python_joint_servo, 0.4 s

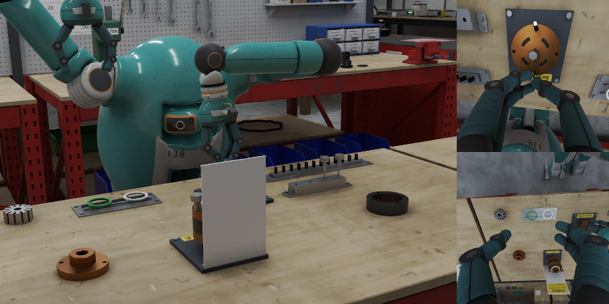R joints 47 145 4 111 -31 96 118, 310 -311 1171, 0 0 -100, 0 100 0, 72, tips 0 -45 146, 12 44 146, -12 44 146. L joints 119 34 -72 105 -83 97 7, 400 -30 942, 5 9 -99, 0 -100 -9, 0, tips 0 6 144, 12 -8 146, -12 -3 144. Torso joints 404. Base. Camera 1627 -632 1320, -86 43 -26, 45 89 -2
right.servo_j([0.822, 2.533, 0.066, 1.932, -0.541, 1.673, 2.063])
right.gripper.move(0.072)
right.move_thumb(0.000, -0.045, 0.146)
right.move_index(0.012, 0.044, 0.146)
right.move_middle(-0.012, 0.044, 0.146)
left.servo_j([2.081, 0.587, -1.253, 1.830, -1.444, 1.701, 0.129])
left.gripper.move(0.000)
left.move_thumb(0.000, 0.006, 0.144)
left.move_index(0.012, -0.008, 0.146)
left.move_middle(-0.012, -0.003, 0.144)
torso.move(0.404)
base.move(0.000, 0.000, 0.000)

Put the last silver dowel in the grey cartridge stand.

right.servo_j([0.821, 2.533, 0.066, 1.931, -0.541, 1.673, 2.063])
right.move_index(0.012, 0.044, 0.147)
right.move_middle(-0.012, 0.044, 0.147)
left.servo_j([2.073, 0.584, -1.260, 1.832, -1.454, 1.695, 0.131])
left.move_thumb(0.000, 0.005, 0.145)
left.move_index(0.012, -0.002, 0.144)
left.move_middle(-0.012, -0.004, 0.145)
